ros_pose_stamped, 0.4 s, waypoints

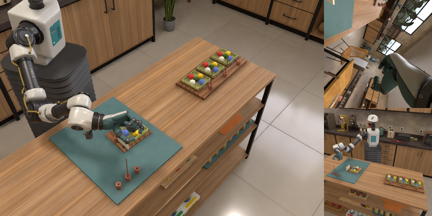R 710 -464 245, 92 -35 -20, 36 93 1, 14, tips 18 27 107, 17 67 108, 6 43 74, -10 40 66, -21 39 60. Base. Camera 1010 -1106 1095, -22 67 -71, 95 31 0
pose: {position: {x: 0.7096, y: -0.4638, z: 0.2454}, orientation: {x: 0.142, y: 0.763, z: -0.112, w: 0.621}}
gripper: {position: 0.0135}
thumb: {thumb_x: 0.0178, thumb_y: 0.0267, thumb_z: 0.1069}
index: {index_x: 0.0172, index_y: 0.0670, index_z: 0.1081}
middle: {middle_x: 0.0060, middle_y: 0.0434, middle_z: 0.0739}
ring: {ring_x: -0.0101, ring_y: 0.0399, ring_z: 0.0661}
little: {little_x: -0.0210, little_y: 0.0388, little_z: 0.0597}
base: {forward: 0.0000, left: 0.0000, turn_left: 0.000}

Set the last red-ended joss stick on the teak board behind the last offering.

pose: {position: {x: 0.7091, y: -0.4637, z: 0.2457}, orientation: {x: 0.142, y: 0.763, z: -0.112, w: 0.621}}
gripper: {position: 0.0133}
thumb: {thumb_x: 0.0172, thumb_y: 0.0265, thumb_z: 0.1070}
index: {index_x: 0.0170, index_y: 0.0667, index_z: 0.1080}
middle: {middle_x: 0.0058, middle_y: 0.0438, middle_z: 0.0734}
ring: {ring_x: -0.0101, ring_y: 0.0398, ring_z: 0.0660}
little: {little_x: -0.0210, little_y: 0.0389, little_z: 0.0593}
base: {forward: -0.0155, left: -0.0215, turn_left: -0.046}
